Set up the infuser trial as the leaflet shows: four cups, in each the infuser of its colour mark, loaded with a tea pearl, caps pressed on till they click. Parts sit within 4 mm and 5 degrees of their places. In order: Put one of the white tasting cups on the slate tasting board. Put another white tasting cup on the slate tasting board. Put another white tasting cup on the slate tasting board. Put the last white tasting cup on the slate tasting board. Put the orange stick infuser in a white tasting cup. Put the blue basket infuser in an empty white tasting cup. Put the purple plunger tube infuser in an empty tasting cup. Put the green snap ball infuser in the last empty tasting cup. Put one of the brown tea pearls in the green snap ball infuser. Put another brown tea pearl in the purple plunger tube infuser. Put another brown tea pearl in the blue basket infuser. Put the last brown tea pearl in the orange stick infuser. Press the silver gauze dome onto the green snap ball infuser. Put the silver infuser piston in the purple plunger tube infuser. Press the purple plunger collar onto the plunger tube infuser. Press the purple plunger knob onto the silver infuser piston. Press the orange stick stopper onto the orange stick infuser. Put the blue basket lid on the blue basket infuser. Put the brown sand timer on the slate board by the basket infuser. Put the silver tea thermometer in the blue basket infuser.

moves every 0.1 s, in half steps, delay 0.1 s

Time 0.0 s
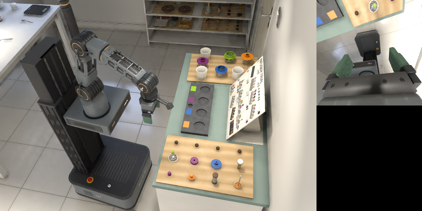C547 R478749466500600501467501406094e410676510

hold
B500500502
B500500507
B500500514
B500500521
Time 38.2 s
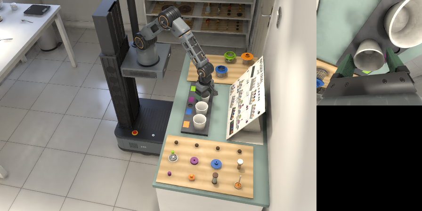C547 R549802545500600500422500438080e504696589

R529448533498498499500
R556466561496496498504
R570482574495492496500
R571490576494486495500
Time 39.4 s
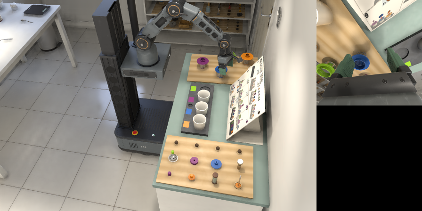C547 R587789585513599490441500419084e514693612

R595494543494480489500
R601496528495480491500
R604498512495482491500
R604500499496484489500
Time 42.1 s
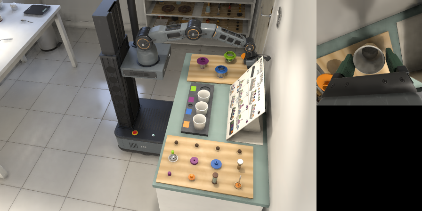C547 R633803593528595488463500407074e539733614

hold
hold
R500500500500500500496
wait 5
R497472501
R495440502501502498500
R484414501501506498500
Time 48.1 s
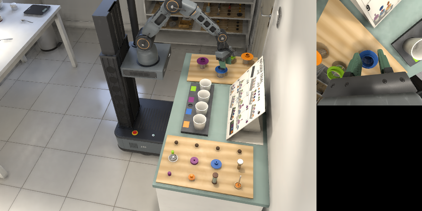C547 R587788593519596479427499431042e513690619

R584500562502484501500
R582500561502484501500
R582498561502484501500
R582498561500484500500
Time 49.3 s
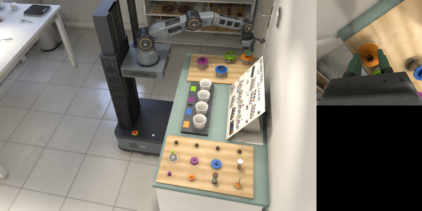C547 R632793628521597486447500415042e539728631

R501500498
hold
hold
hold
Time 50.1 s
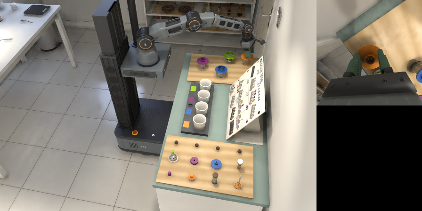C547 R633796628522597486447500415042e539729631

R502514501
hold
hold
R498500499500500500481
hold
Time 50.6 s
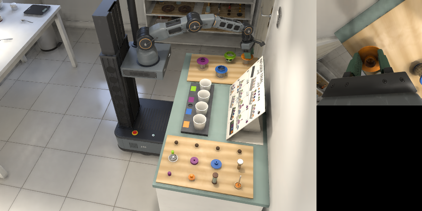C547 R633799628522597486447500415042e540731632

hold
hold
hold
hold
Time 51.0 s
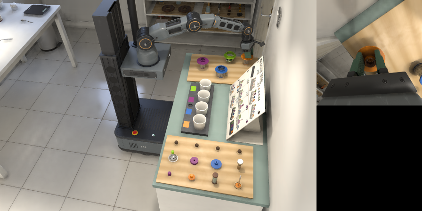C547 R633799628522597486447500415029e540730631

R500500500500500500493
R500500500500500500504
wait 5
R498472495
R492446488
R477430468
R461434445500502500500
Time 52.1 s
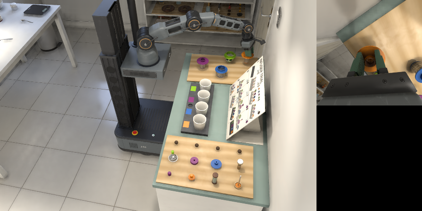C547 R632793627522597486447500415029e539727631

R449448428
R441468418500504500500
R439482413499506502500
R437488412499506502500
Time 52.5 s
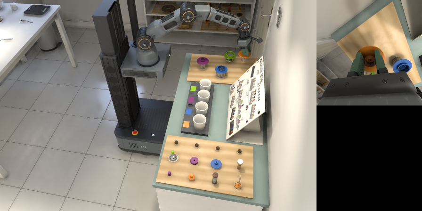C547 R623783614522596486446500416029e530709624

R437492412499506502500
R437492412500506500500
R437492412500506500500
R437492412499506502500
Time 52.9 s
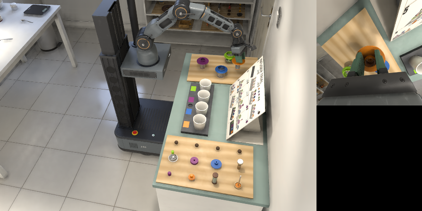C547 R608780593521597485442500419029e521699616

R438492410499506502500
R439492413500506500500
R437492412500506500500
R437492412499506502500
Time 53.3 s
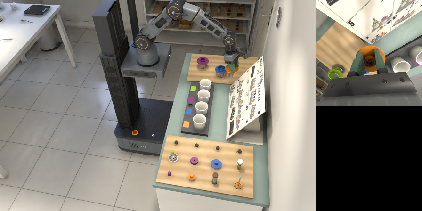C547 R594779573521597484438500421029e513693609

R437492412499506502500
R439492413500506500500
R439492413500506500500
R437492412500506500500
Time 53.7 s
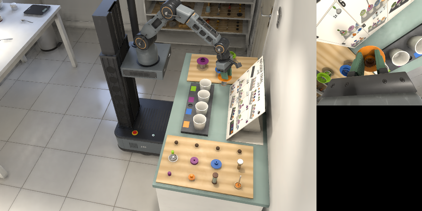C547 R580777554520597483435500424029e506691602

R437492412499506502500
R437492412499506502500
R437492412500506500500
R437492412500506500500
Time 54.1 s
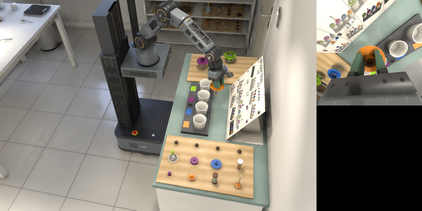C547 R566775534519597483432500427029e501691595

R437492412500506500500
R439492413500506500500
R439492413
R438498415497504501500
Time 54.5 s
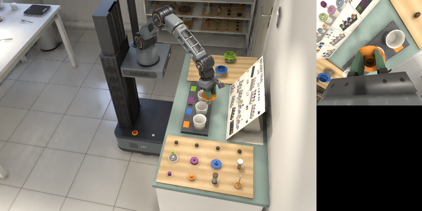C547 R554774517519597482429501430029e496693586

R440514420
R448532430
R471558458
R492574488
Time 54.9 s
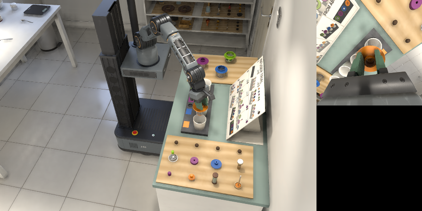C547 R540776497518597481427500431029e493700576

R502568501
R501552503
R499528502
hold
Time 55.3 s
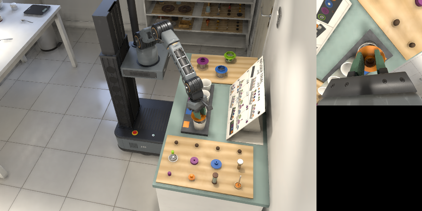C547 R538789495518597481427500431029e494705572

hold
hold
hold
R507508499
R512518497
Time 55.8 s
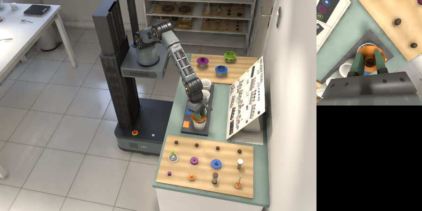C547 R539792496518596481427500431029e494706572

R510522498
R504518500
hold
hold
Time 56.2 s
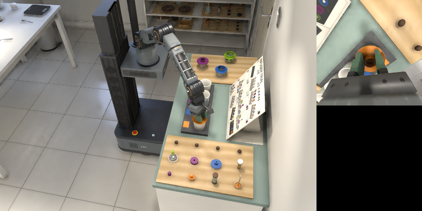C547 R540796495518597481427500431029e496708571

R499500502
hold
R500500500502500501515
R500500500502500501509
hold
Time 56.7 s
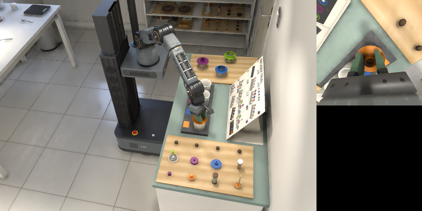C547 R540796495517597482427500431030e496709570

hold
R500494500
R500468500
R503444508500500500525
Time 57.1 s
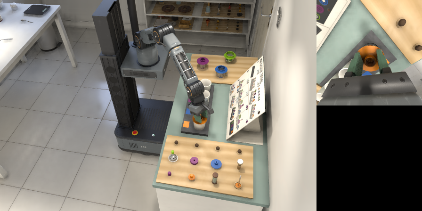C547 R540796495517597482427500431038e496709570

R517446541
R530462573502498501500
R538482590503496503500
R540498595505494504500
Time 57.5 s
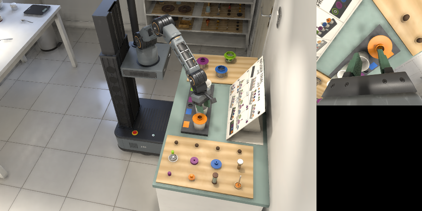C547 R545785506517597482428500431048e496700578

R539506597506492505500
R539506599506492507500
R539506599506492507500
R541506598506492505500
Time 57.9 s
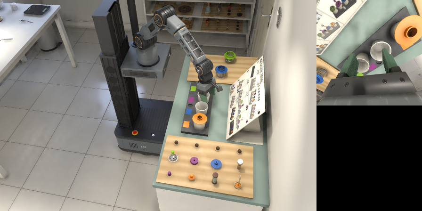C547 R553786528514598486432499427063e499694588

R541506598506492505500
R539506597506492505500
R539506599506492507500
R539506599506492507500
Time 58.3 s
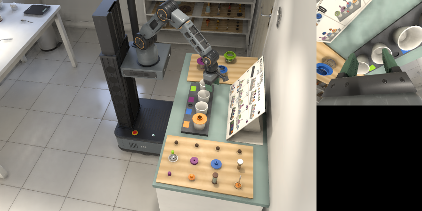C547 R562787549510599491436500423063e502691597

R539506597506490507500
R539506597508490506500
R539506597506492505500
R540506600506492507500
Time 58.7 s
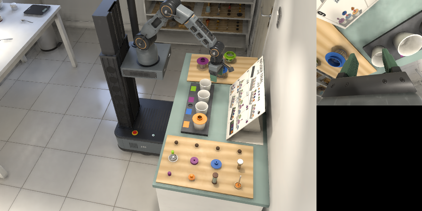C547 R570788571506600496442500419063e506690605

R540506600506492507500
R539508597505494504500
R536512589503496503500
R532518578503496503500
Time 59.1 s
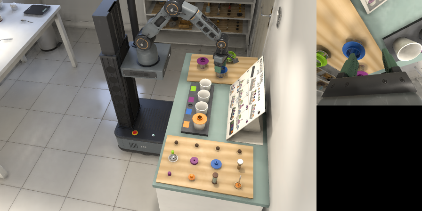C547 R579790592501600499446500416063e512691612

R522532554
R513538530
R505526513
hold
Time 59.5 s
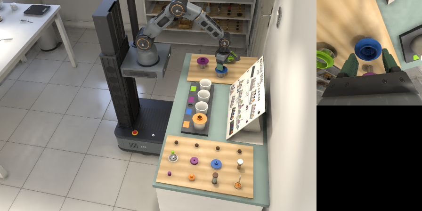C547 R583797603499600500447499415063e518695617

hold
hold
hold
R500510500
R500520500
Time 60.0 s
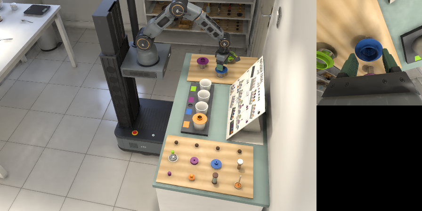C547 R583797603500600500447500415063e518696617

R500524500
R500522500
R500514500
R500506500
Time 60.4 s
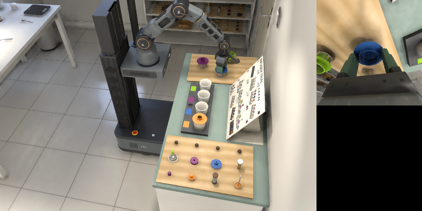C547 R583801603500600500447500415063e520698617

hold
R500500500500500500481
hold
hold
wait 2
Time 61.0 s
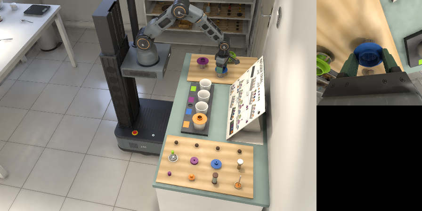C547 R583802603500600500447500415063e520698617

hold
hold
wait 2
R498500499500500500493
R498500499500500500504
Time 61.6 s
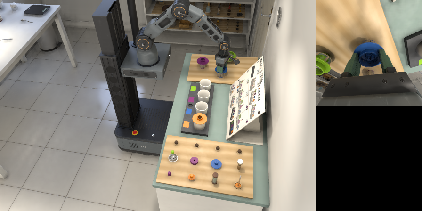C547 R583802603500600500447500415050e520698617

hold
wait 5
R500474500
R499448497
R492426483
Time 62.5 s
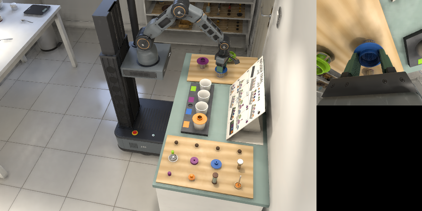C547 R583801603500600500447500415050e519697617

R484420467500502500500
R476430447500504500500
R466446430500506500500
R460462418500506500500
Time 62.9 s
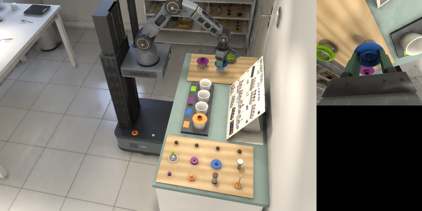C547 R580785596500600500446500416050e511690615

R458476413500506500500
R456488412499506502500
R455494409499506502500
R455498409500506500500
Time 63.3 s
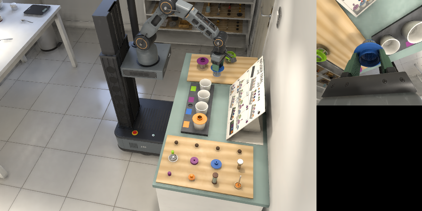C547 R571779578500600500442500418050e505687609

R457500410500506500500
R457500410499506502500
R455500409499506502500
R455500409500506500500
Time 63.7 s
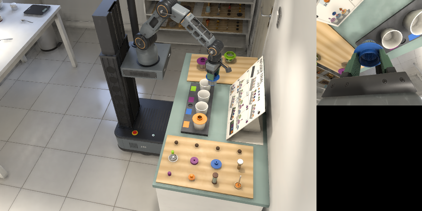C547 R561778558500600501439500421050e502688601

R457500410498506499500
R457498410497506501500
R455500411499506502500
R456506412500504500500
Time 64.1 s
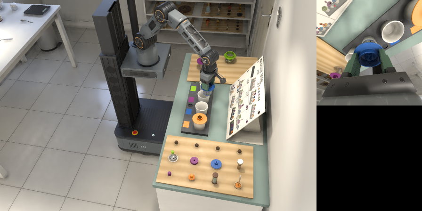C547 R552778538500600500435500424050e499691592

R460514418
R475536449
R490558482
R501560498
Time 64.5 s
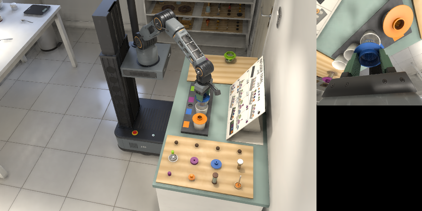C547 R544782521500600501434501425050e498697583

R502546501
R500526500
R499508502
hold
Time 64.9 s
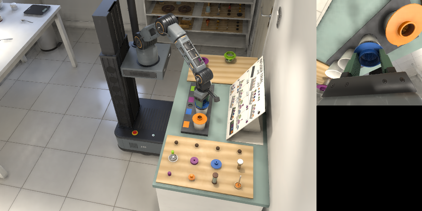C547 R544793521500600500434500425050e500701580

hold
hold
R500510500
R500518500
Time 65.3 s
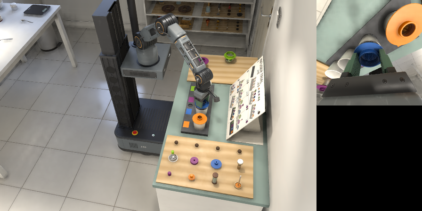C547 R544792521500600500434500425050e500701580

R500522500
R500520500
R500512500
R500504500
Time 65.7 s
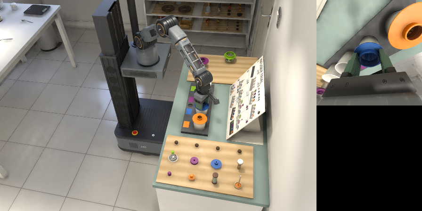C547 R544797521500600500434500425050e501703579

hold
hold
R499500502500502500514
R499500502500502500509
R500500500500500500500
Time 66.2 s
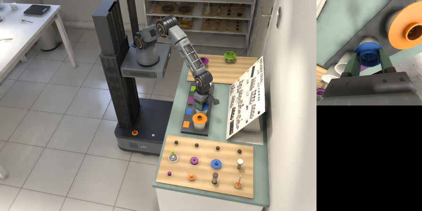C547 R544797521500600500433500425050e501703579

hold
hold
hold
hold
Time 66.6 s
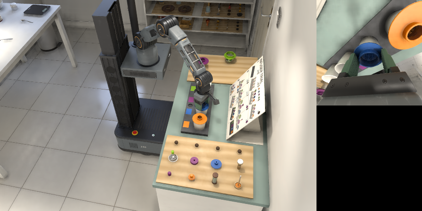C547 R544797521500600500433500425059e501703579

hold
R501484503
R501454503
R504442526500500500486
R507452562500498500500
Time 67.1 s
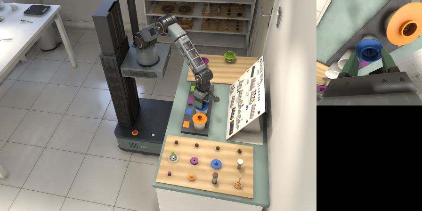C547 R544791522500600500433500426059e500701580

R511472591500496500500
R514488601500494500500
R514500605502492501500
R514504605502490501500
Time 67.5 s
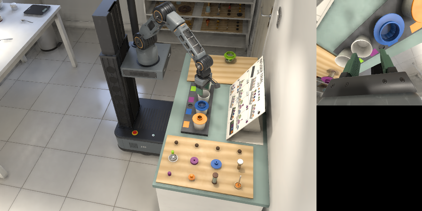C547 R546786542500600499436500423048e498691592

R513504607500490500500
R513504607500490500500
R514504605503490499500
R515504603503492499500
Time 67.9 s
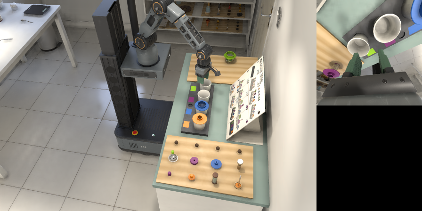C547 R549787565500600499442499419045e496684603

R514504605502492501500
R513504607500490500500
R513504607500490500500
R514502605503490499500
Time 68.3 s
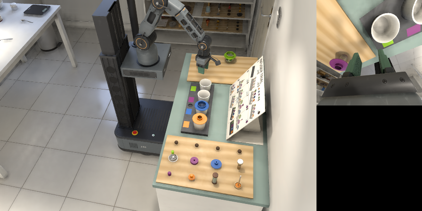C547 R551788588500600499447499415045e495681613

R514504605503492499500
R513504607500492500500
R515508603500492500500
R514512594503494499500
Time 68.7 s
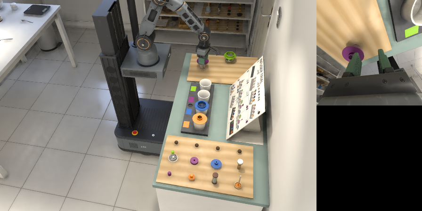C547 R554788609500600499452499412045e495680622

R510524575
R506536549
R504534526
hold
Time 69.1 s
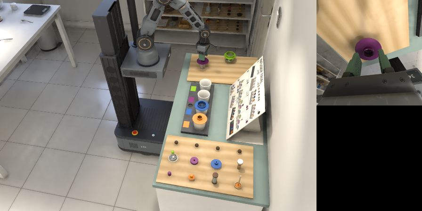C547 R556795625500600500454500411045e499681627

hold
hold
hold
hold
R500510500
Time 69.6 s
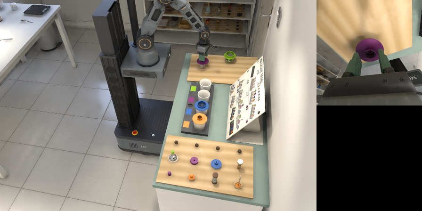C547 R556795626500600500454500411045e500682627

R501522498
R501524498
R499520497
R498512499
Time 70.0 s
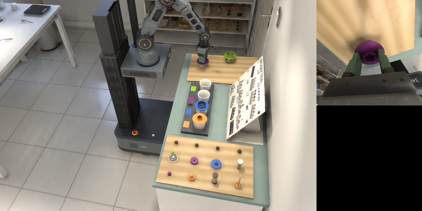C547 R556799626500600500454500411045e503683627

hold
R500500500
R500500500500498500481
hold
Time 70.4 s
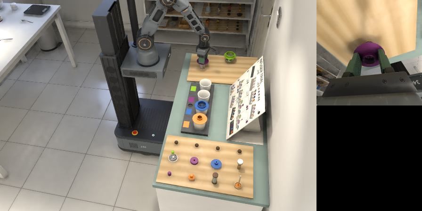C547 R556801626500600500454500411045e504684627

hold
hold
hold
hold
